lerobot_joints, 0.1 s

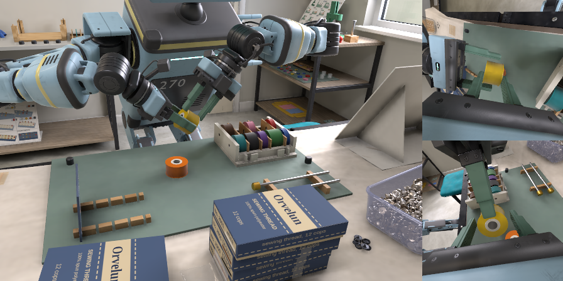R joints 106 71 -65 130 -68 52 -30, 435 -156 126, 13 78 -62, 99 -16 0, 74. L joints 134 13 -88 100 108 -55 76, 438 -133 149, -10 -61 -78, 12 77 -62, 38. Torso joints 264. Base. Camera 1150 -496 454, -78 45 -44, 49 87 2
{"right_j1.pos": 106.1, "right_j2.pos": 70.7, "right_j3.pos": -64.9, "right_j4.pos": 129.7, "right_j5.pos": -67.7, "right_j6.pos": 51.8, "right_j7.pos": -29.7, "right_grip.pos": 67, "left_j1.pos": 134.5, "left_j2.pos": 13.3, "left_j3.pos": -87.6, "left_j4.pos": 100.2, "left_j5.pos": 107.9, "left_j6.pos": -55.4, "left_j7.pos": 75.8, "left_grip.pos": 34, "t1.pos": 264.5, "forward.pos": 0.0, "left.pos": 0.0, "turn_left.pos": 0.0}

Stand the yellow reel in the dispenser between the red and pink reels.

{"right_j1.pos": 106.3, "right_j2.pos": 72.3, "right_j3.pos": -63.8, "right_j4.pos": 129.5, "right_j5.pos": -65.4, "right_j6.pos": 53.0, "right_j7.pos": -31.3, "right_grip.pos": 67, "left_j1.pos": 135.6, "left_j2.pos": 14.6, "left_j3.pos": -87.8, "left_j4.pos": 101.4, "left_j5.pos": 108.5, "left_j6.pos": -57.9, "left_j7.pos": 76.1, "left_grip.pos": 29, "t1.pos": 264.5, "forward.pos": 0.1, "left.pos": 0.0, "turn_left.pos": 0.0}
